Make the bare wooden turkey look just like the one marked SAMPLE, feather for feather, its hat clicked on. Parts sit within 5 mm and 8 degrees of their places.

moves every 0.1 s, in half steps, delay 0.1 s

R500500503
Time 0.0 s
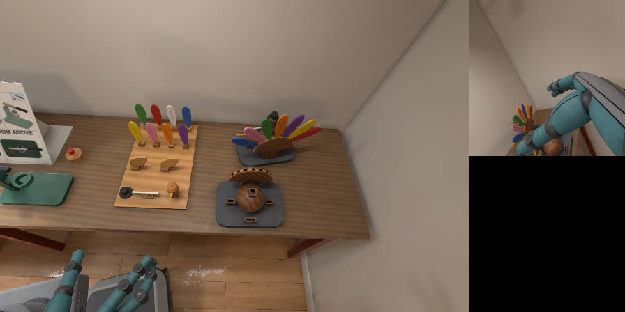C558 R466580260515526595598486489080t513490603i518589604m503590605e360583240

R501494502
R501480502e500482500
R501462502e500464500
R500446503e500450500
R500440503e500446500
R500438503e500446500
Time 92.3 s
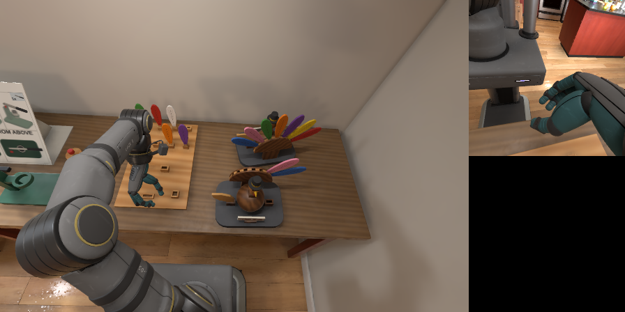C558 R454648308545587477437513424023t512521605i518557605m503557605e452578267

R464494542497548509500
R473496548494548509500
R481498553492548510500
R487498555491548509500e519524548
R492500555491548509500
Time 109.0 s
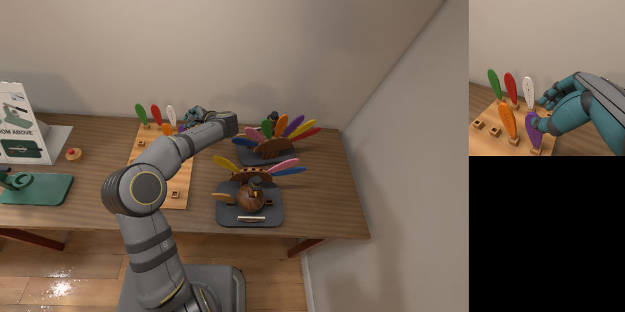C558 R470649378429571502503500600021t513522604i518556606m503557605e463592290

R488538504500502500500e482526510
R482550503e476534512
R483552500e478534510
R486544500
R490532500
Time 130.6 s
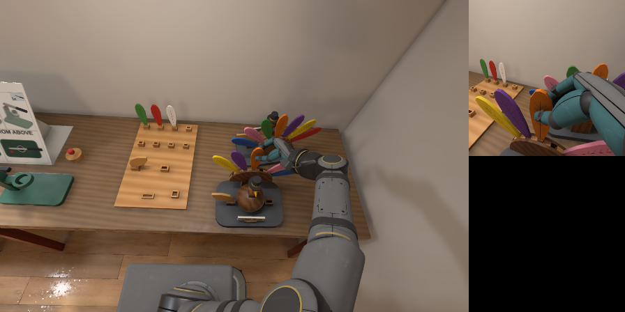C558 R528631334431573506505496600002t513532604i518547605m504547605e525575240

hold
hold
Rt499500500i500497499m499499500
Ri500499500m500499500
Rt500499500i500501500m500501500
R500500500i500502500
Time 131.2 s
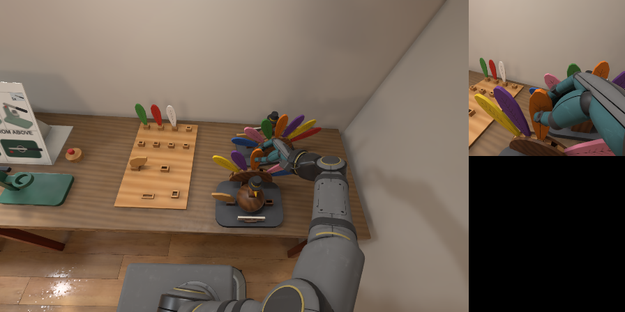C558 R528632334432573506505496600004t512530605i518547605m504547606e526575240

Rt500499500i500503500m500502500
Rt500498500i500503500m500503500
Rt500495500i500506500m500506500
Rt500493500i500507500m500508500
hold
hold
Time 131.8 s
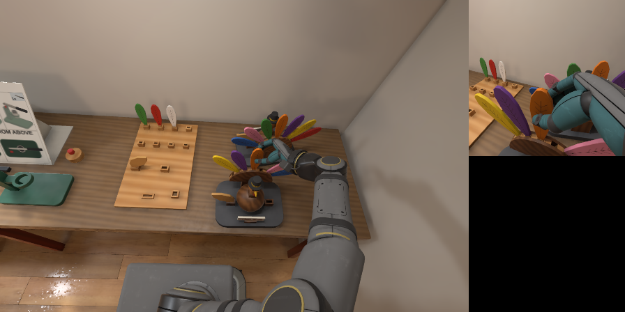C558 R528632334432573506505496600016t512525605i518554605m504554606e525575240

Ri499502500
Ri499501500
hold
R501496502
R508476501
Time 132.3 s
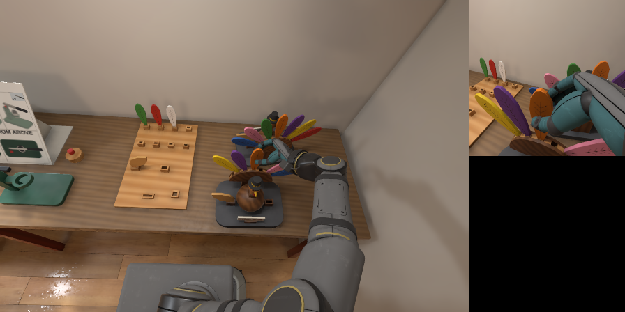C558 R528632334432573506505496600021t512523605i518557605m504557606e525575240

R517452500
R523428498
R521416502
R490428521
R454452542
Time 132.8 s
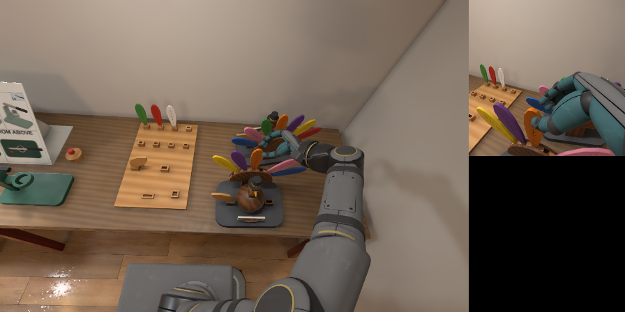C558 R531620334432573507505496600021t512523605i517557605m504557606e523573241

R420488563
R402514573498498501500
R394530579
R392536580498500501500
R392540580
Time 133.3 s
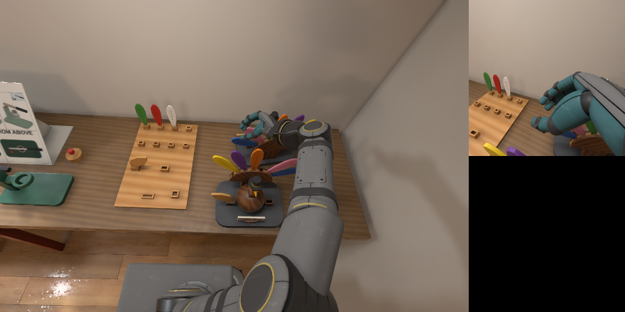C558 R514620348431572505504497600021t512523605i517557605m504557606e520572247

R392540580498500501500
R392540580
R392540580498500501500
R392540580
R392540580
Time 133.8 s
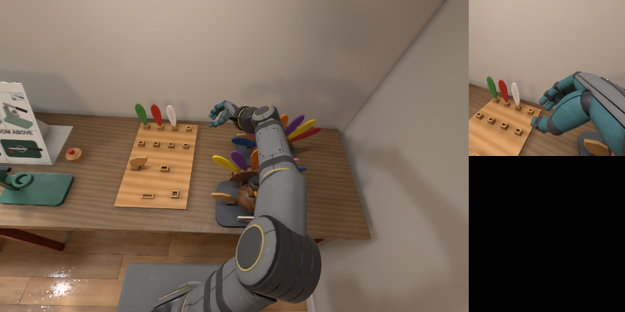C558 R491628365430572503503499600021t512523605i517557605m504557606e520575260

R392538580
R392538580500502500500
R392538580498502501500
R391538581
R390536580
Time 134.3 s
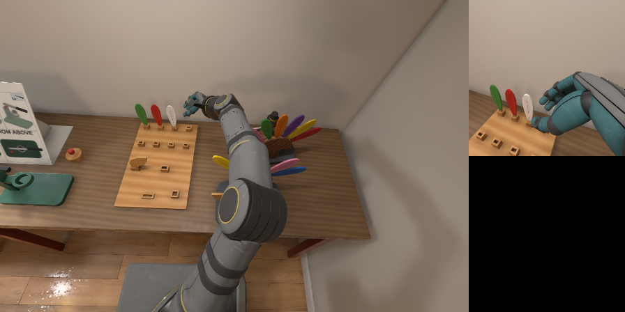C558 R469636382430571502503500600021t512523605i517557605m504557606e514582278

R391536578
R396536575500500500500
R403536570
R416540558
R432544545
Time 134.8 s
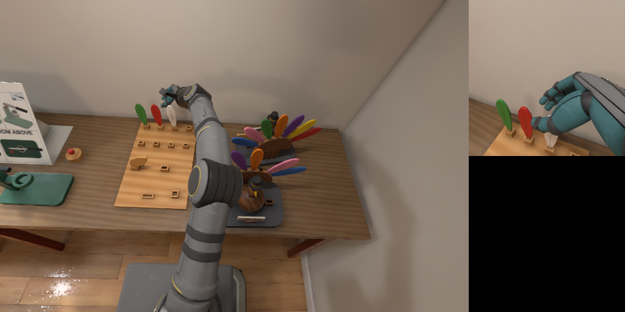C558 R445644399430571501503501600021t512523605i517557605m504557606e495598297

R458534527
R479520512
hold
hold
hold
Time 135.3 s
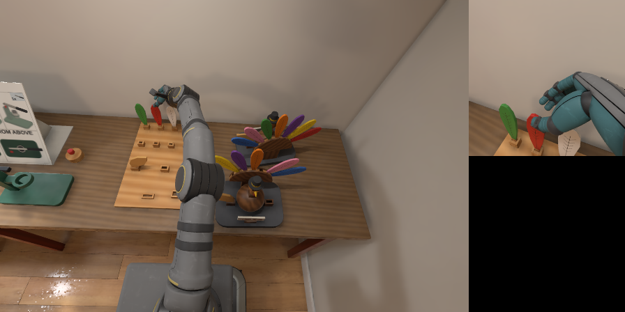C558 R439649402430571502503500600021t512523605i517557605m504557606e491604300

hold
hold
R503498500
R504498499
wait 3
R497510500501500502500
R493522497
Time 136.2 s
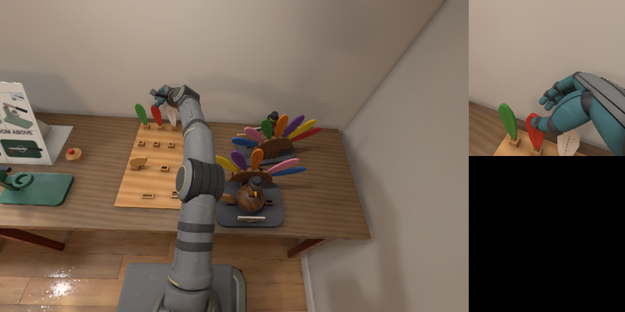C558 R440649402430571502503500600021t512523605i517557605m504557606e491603300

R488534496
R486538498
R487536499
R492530499
R494518499
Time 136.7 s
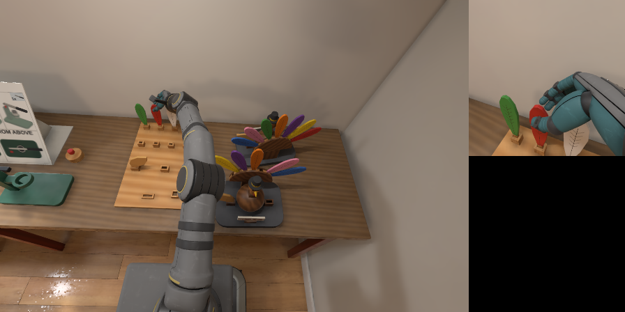C558 R437655402429571502503500600021t512523605i517557605m504557606e491606301

hold
R500502500
hold
hold
Rt501507500i500494500m499495500
Rt501509500i501492500m499491500
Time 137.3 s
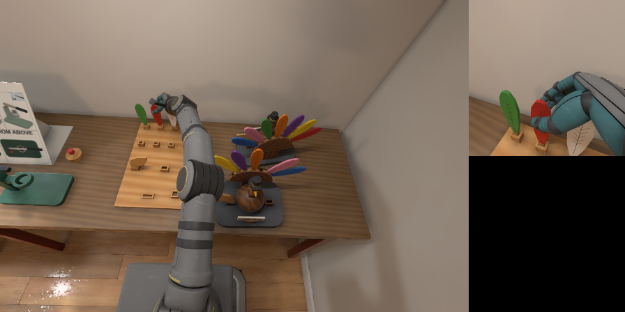C558 R436658402429571502503500600021t512523605i517557605m504557606e491607301

Rm500490500
Ri500493500m500493499
hold
Rm500498499
Rt500503499i500496499m500497499
